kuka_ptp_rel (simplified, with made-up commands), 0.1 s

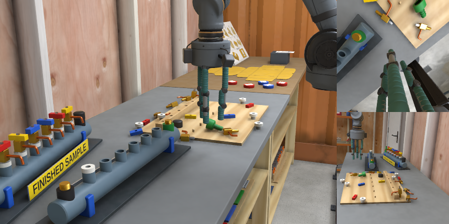R joints 31 -26 15 123 -12 47 -16, 486 -107 107, 1 0 -100, -3 -100 0, 44. Torso joints 730. Base. Camera 178 859 397, 39 -88 -27, -92 -40 -2

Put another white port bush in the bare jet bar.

PTP_REL {A1 2.51, A2 0.74, A3 0.36, A4 0.44, A5 0.29, A6 -0.96, A7 -3.00}
